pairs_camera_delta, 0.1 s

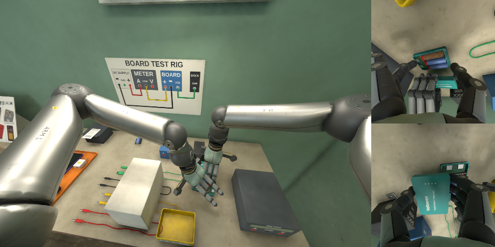R 117 227 605, -6 86 51, -30 47 -83, 64, tips 0 -44 145, 23 38 147, 0 38 146, -23 38 147. L 54 261 539, 29 71 64, -71 -29 64, 71, tips 0 46 145, 23 -100 131, 0 -42 146, -23 -99 132. Base. Camera 593, 0 -80 -59

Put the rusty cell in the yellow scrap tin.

R: position x=-13 y=+7 z=+13 rotation rx=-1.6 ry=+0.3 rz=-0.4 grip=-15 thumb thumb_x=+0 thumb_y=+27 thumb_z=-5 index index_x=+0 index_y=-15 index_z=-2 middle middle_x=+0 middle_y=-15 middle_z=-2 ring ring_x=+0 ring_y=-14 ring_z=-2 | L: position x=+6 y=+7 z=+3 rotation rx=+2.4 ry=-18.2 rz=-7.3 grip=-8 thumb thumb_x=+0 thumb_y=-1 thumb_z=+0 index index_x=+0 index_y=-2 index_z=-2 middle middle_x=+0 middle_y=+0 middle_z=+1 ring ring_x=+0 ring_y=-4 ring_z=-3 | base forward=+0 left=+0 turn_left=+0.0
